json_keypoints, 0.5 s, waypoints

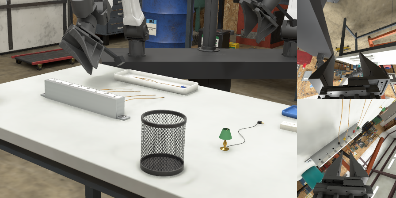R 590 -472 79, 92 -12 -36, 37 57 74, 22. L 270 68 109, 4 -62 -78, 97 21 -13, 75. Camera 1857 -494 389, -95 13 -30, 13 99 3
{"right": {"points": [478.8, -457.8, 123.0, 582.0, -484.2, 64.0, 597.2, -460.6, 94.6]}, "left": {"points": [265.6, 142.8, 203.0, 316.0, 78.1, 103.4, 223.9, 57.8, 115.3]}}

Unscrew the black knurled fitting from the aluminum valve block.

{"right": {"points": [506.7, -470.2, 88.6, 606.5, -506.1, 28.5, 624.1, -487.8, 61.3]}}
